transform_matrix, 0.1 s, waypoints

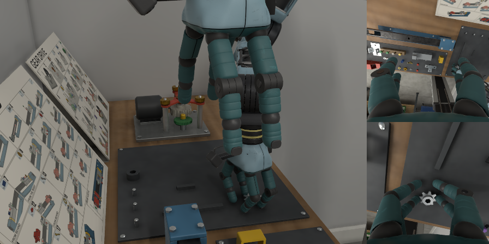R 335 -49 869, 0 0 -100, 21 -98 0, 19, tips 18 -19 130, 19 17 129, -19 24 130, -19 -24 130. L 489 164 1156, 0 0 -100, 0 -100 0, 112, tips 19 66 131, 19 -66 131, -19 -66 131, -19 66 131. Base. Camera 627 473 1286, -28 -88 -39, -95 31 -2
right matrix: 0.977 0.213 0.000 0.335 0.213 -0.977 0.002 -0.049 0.001 -0.002 -1.000 0.869; gripper: 0.019; thumb: 0.018 -0.019 0.130; index: 0.019 0.017 0.129; middle: -0.019 0.024 0.130; ring: -0.019 -0.024 0.130
left matrix: 1.000 0.000 -0.002 0.489 0.000 -1.000 -0.001 0.164 -0.002 0.001 -1.000 1.156; gripper: 0.112; thumb: 0.019 0.066 0.131; index: 0.019 -0.066 0.131; middle: -0.019 -0.066 0.131; ring: -0.019 0.066 0.131
base: 0.000 0.000 0.000

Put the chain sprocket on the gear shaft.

right matrix: 0.977 0.213 0.003 0.335 0.213 -0.977 0.002 -0.052 0.004 -0.001 -1.000 0.876; thumb: 0.018 -0.019 0.129; index: 0.019 0.016 0.129; middle: -0.019 0.016 0.129; ring: -0.019 -0.016 0.129
left matrix: 1.000 0.000 -0.001 0.489 0.000 -1.000 0.000 0.164 -0.001 0.000 -1.000 1.156
base: 0.000 0.000 0.001
